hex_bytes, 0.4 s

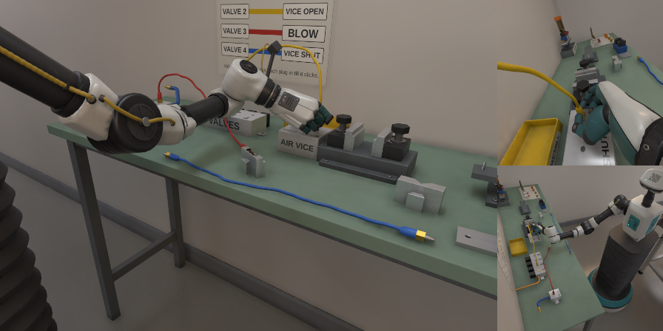R 178 242 803, 60 61 51, 65 0 -76, 3, tips 18 33 106, 18 58 108, 7 45 62, -10 43 56, -22 42 50. Base. Camera 1181, 0 41 91, 100 0 0

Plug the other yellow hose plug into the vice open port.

8017FF808800800800FFC8108667BD81B7A97C180080080E800800800800800800800800800
